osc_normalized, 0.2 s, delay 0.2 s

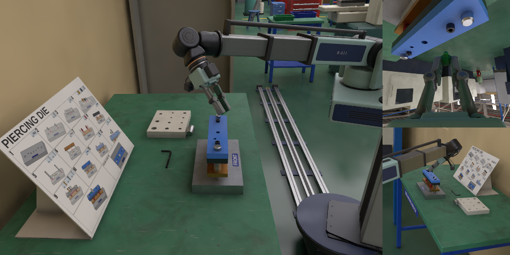R 447 571 186, -61 23 -76, -35 -94 0, 14. Base. Camera 175 1352 556, 39 -80 -46, -91 -42 -4

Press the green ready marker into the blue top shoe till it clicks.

[-0.001, 0.154, 0.019, 0.175, 0.368, -0.063, 0.82, 0.000, 0.000, 0.000]
